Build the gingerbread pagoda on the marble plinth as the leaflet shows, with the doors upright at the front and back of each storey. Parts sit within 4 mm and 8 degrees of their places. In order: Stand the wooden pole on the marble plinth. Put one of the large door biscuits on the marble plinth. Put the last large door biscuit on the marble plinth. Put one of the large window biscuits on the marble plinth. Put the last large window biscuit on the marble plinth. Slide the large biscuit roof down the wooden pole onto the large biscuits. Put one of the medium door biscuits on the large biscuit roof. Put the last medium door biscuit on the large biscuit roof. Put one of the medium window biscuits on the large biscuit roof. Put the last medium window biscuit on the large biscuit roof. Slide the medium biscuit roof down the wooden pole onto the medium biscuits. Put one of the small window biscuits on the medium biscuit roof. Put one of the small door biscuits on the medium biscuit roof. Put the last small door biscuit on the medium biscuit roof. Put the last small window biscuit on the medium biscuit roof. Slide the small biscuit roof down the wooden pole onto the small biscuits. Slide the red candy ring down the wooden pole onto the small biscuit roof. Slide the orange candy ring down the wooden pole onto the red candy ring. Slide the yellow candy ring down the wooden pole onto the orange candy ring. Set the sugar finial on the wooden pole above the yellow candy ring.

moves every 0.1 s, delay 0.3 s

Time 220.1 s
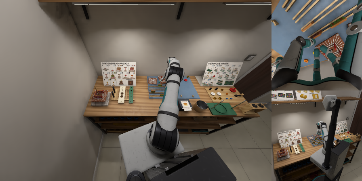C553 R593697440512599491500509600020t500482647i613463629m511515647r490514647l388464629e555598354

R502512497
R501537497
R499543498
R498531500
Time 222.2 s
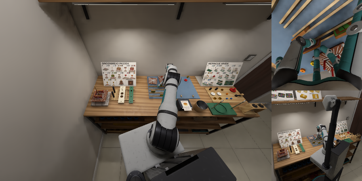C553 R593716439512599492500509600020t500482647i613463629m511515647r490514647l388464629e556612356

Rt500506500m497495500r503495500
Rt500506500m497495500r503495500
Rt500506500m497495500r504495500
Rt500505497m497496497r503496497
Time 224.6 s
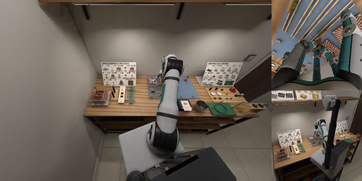C552 R568690434508599494527504596004t500491646i589471645m506508646r494508646l408470644e543579349

R435491484500514502500
R434493484500515503500
R434495484500515503500
R435497484500515502500
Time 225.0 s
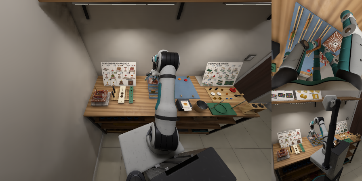C552 R541685428505600495546502589004t500491646i589471645m506508646r494508646l410471645e531569344

R435498484499515502500
R435498485499515503500
R435498485498515503500
R435498485498515502500
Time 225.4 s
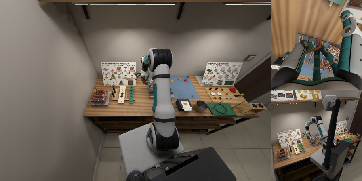C552 R512684422501600494565504576004t500491646i589471645m506508646r494508646l410471645e520565340

R436498484498515501500
R437498484497515501500
R439499485497515501500
R442500487497514501500
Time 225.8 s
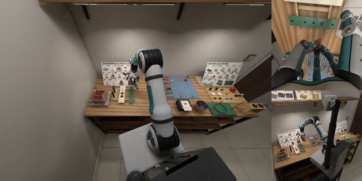C552 R488683416497600492578507562004t500491646i589471645m506508646r494508646l410471645e512565338

R446500487497513501500
R450501488497512501500
R453501489497511500500
R455501490497511500500
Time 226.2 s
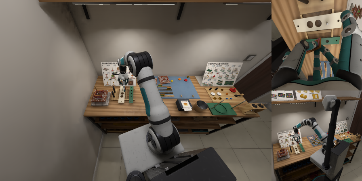C552 R458683410495599488591509541004t500491646i589471645m506508646r494508646l410471645e498570337

R458502490497510500500
R461502490498509500500
R463502491498509500500
R464501491498509500500
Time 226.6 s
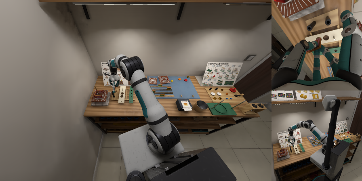C552 R438684405494599485596510525004t500491646i589471645m506508646r494508646l410471645e489576337

R466502492498508499500
R468502492498508499500
R470502493498508499500
R472501493498507500500
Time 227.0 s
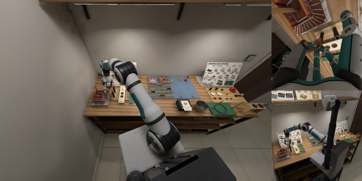C552 R421685401493598483599510511004t500491646i589471645m506508646r494508646l410471645e481584337

R480500494498505500500
R491499497499503500500
hold
hold
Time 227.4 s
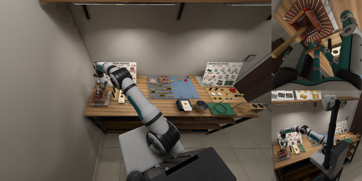C552 R408686398492598480600508500004t500491646i589471645m506508646r494508646l410471645e476593337

R502499499
hold
R502499499
R503499500m490487490r509485489l501500500
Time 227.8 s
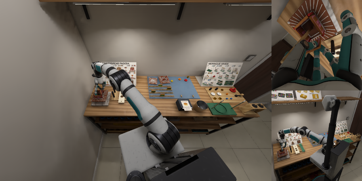C552 R407687398492598480600508499004t500491646i589471645m506508646r494508646l410471645e475594337

hold
hold
hold
R501499499
R500502499501499500500
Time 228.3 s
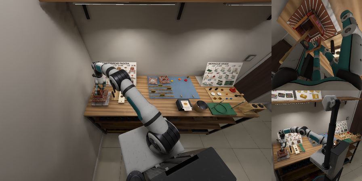C552 R407687398492598480600508499004t500491646i589471645m506508646r494508646l411471645e475594337

R500504499
R500504499500499501500
R501502499
R502501500
R502500500
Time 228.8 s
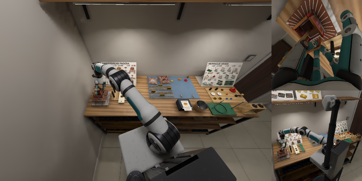C552 R407688398492598480600508500004t500491646i589471645m506508646r494508646l411471645e475595337

R501500500
R501500500
R502501500
R502502499
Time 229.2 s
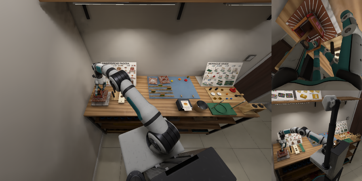C552 R406689399492598480600508500004t500491646i589471645m506508646r494508646l411471645e475595337

R502504498501500500500
R502504498502500500500
R501504498503500500500
R501504498503500500500
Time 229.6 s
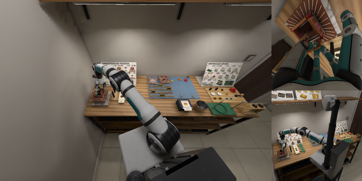C552 R407691399492598481600508500004t500491646i589471645m506508646r494508646l411471645e475596337

R502504498
R502504499501500500500
R502505499
R501505498501500500500
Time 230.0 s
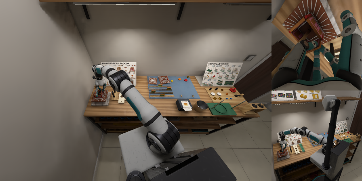C552 R407693398492598484600508500004t500491646i589471645m506508646r494508646l411471645e475594336

R501505499
R501504499
R502504499
R502503499
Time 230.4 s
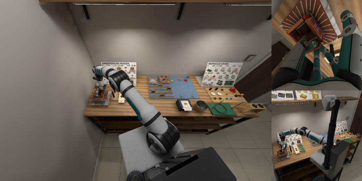C552 R407696398492599485600508500004t500491646i589471645m506508646r494508646l411471645e474595336

hold
hold
hold
R501500500
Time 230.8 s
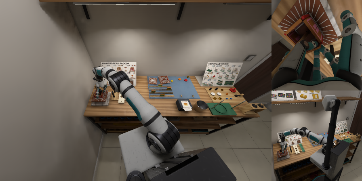C552 R407697398492599485600508501004t500491646i589471645m506508646r494508646l411471645e474596336

R501502500
R501504499
R502504499501501500500
R502503499502501500500
hold
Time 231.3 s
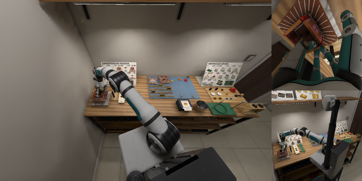C552 R407699398492599485600508501004t500491646i589471645m506508646r494508646l411471645e474597337

hold
R501499499t500517488m491487490r509486489
Rt500509495m496494496r505493496
Rt500499500m500500501r500499500
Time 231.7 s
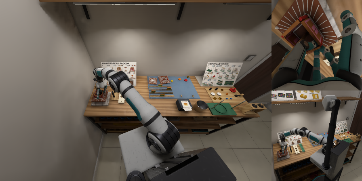C552 R407700398492599487600508500004t500491646i589471645m506508646r494508646l411471645e474596336

Rm500501500r500501500
Rr500501499
Rt500500499m500501499r500501499
Rt500499499m501501499r499501499
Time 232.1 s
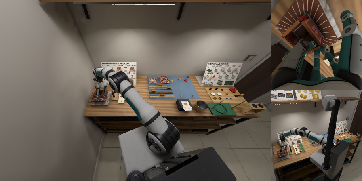C552 R407700398492599487600508500006t500489647i589471645m507509647r493509647l411471645e474596336

Rt500495500i503499499m503504500r497503500l497499499
Rt500492500i513496493m503504500r497504500l488496493
Rt500495500i517494489l487496492
Ri516495489l487496492
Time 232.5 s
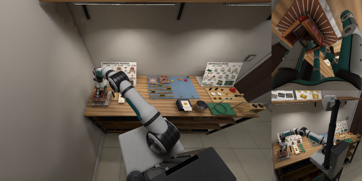C552 R407700398492599487600508500011t500487646i590471645m508511646r492511646l410471645e474596336

Ri511497492l489496492
Ri507498494l491497492
Ri504499496
Rl496499497
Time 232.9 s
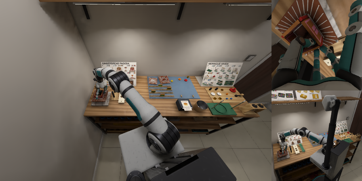C552 R407700398492599487600508500019t500482646i608465633m510514646r489514646l393465635e474596336

Ri504499496m501501500r500501500
R502491499t500496500i504498496m503504500r498504500
R503478499t500493500m505506500r496507500l497499497
R511468501501502501500t500490500m506508500r494509500
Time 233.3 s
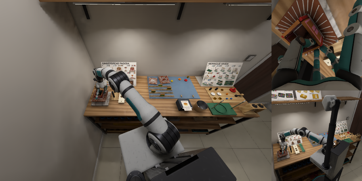C552 R407700398492599487600508500020t500482646i609465633m510514646r489514646l391464633e474596336

R522467502502507502500t500489500i504499496m507509500r493509500
R538469506503511503500t500489500i503499497m507510500r493509500
R552472510503513503500t500492500
R560478514503514502500
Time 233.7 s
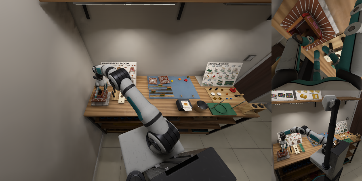C552 R411689399490599489599509495040t500472646i611464631m516522646r484523646l388463629e478585334

R563484516502514501500
R564490517502514501500
R564495517502514501500
R564499517501514501500
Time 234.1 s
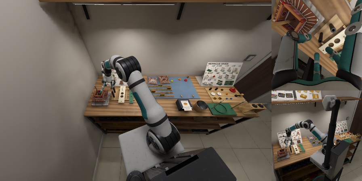C552 R434680405485599496596514476056t500464646i611464631m521529646r479529646l387463629e492568332

R565502518501515500500
R565506518502515500500
R564508518502514500500
R563509518502514500500
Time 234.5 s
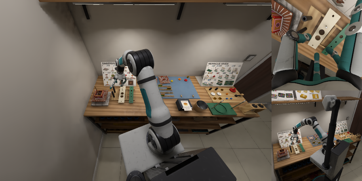C552 R461679413483599501589516456056t500464646i611464631m521529646r479529646l387463629e504562333

R563510518501515500500
R563511518502515500500
R563511518502514500500
R563511518502514500500
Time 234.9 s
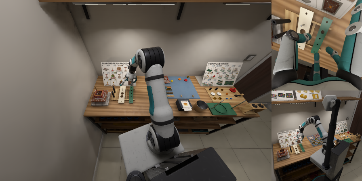C552 R487684421483598507577518439056t500464646i611464631m521529646r479529646l387463629e516561336

R563511518502514500500
R562511518502514500500
R562511518502514500500
R561511517502514500500
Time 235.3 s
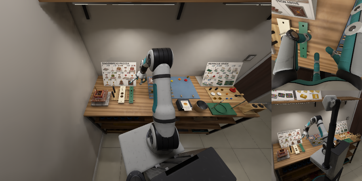C552 R514689429484598513562520424056t500464646i611464631m521529646r479529646l387463629e527565340

R561511517503513500500
R559511517503512499500
R556511516502512499500
R552511516502511500500
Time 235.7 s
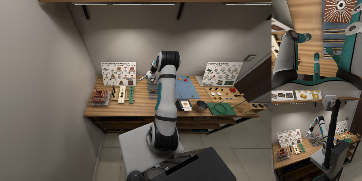C553 R537693436486598518548522415056t500464646i611464631m521529646r479529646l387463629e535569344

R550511515503511500500
R548510514503510499500
R547509513502509499500
R545509512502509499500
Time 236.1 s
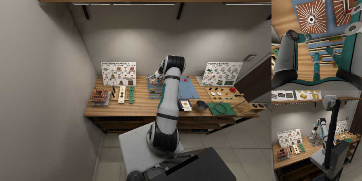C553 R560699444490597522533524409056t500464646i611464631m521529646r479529646l387463629e546578348

R543509512502509499500
R540509512503508500500
R539509511503507500500
R537508510502507499500
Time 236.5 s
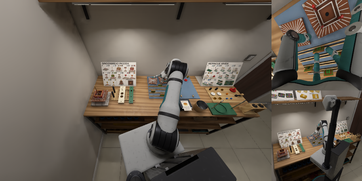C553 R583704451494596526518527405056t500464646i611464631m521529646r479529646l387463629e557592351

R533506509502506499500
R522504506502504499500
R509501502
hold
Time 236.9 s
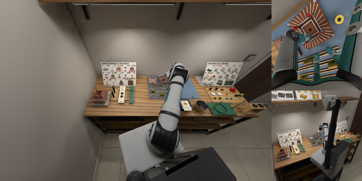C553 R598708456497596529509529405056t500464646i611464631m521529646r479529646l387463629e563605352

hold
R500499498500500500500
R500499498
R499500498
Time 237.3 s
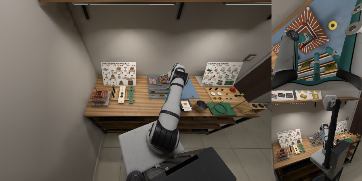C553 R601708457498595530508530405056t500464646i611464631m521529646r479529646l387463629e564607352

R498507498
R497515498
R498521498
R499522498
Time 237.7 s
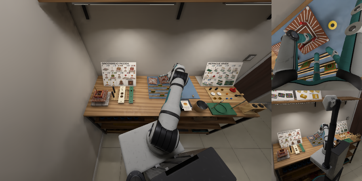C552 R601710456498595530508530405056t500464646i611464631m521529646r479529646l387463629e564608352

R500520498
R500515499
R499507499
hold
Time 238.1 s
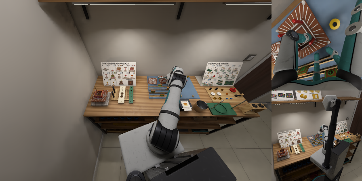C553 R600719456498595530508530405056t500464646i611464631m521529646r479529646l387463629e565615353

Rm500501501r499501501
Rr499502501
Rt500502500i501500499m499500501r500500501
Rt500504500m497497500r502497500
Rt500504500
Rt500504500m497497500r503497500
